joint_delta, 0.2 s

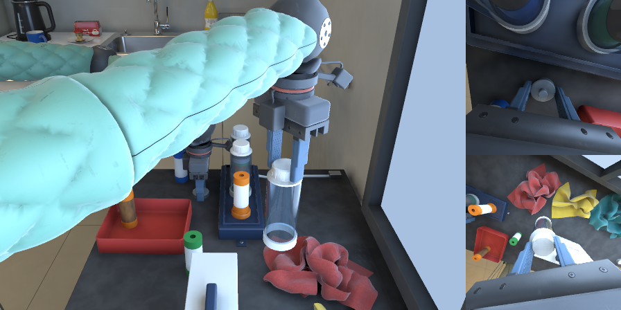R joints 102 35 -94 87 -80 94 -160, 875 -159 1104, 0 0 -100, 52 -86 0, 41. L joints 70 50 -83 106 75 -85 50, 741 245 793, 0 0 -100, -9 -100 0, 48. Torso joints 633. Camera 743 -679 1416, 8 87 -48, 100 -9 0

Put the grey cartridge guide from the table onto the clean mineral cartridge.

R500500500500500500500490 L499501501503496503502460
